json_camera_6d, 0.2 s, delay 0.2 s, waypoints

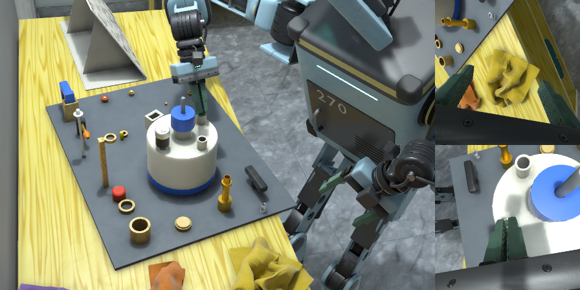R -41 -95 1452, 17 95 25, -89 26 -37, 5. L 262 125 1201, -51 44 74, 71 70 7, 90. Base. Camera 1911, 6 -74 -67
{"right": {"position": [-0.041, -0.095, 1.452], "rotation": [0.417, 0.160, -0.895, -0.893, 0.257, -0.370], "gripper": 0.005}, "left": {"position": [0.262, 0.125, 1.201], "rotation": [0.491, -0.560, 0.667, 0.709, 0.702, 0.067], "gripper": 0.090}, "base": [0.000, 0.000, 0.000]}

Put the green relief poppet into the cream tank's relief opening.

{"right": {"position": [-0.040, -0.092, 1.455], "rotation": [0.415, 0.162, -0.895, -0.893, 0.261, -0.366], "gripper": 0.000}, "left": {"position": [0.262, 0.125, 1.201], "rotation": [0.490, -0.560, 0.668, 0.703, 0.707, 0.076], "gripper": 0.090}, "base": [0.000, 0.000, 0.000]}
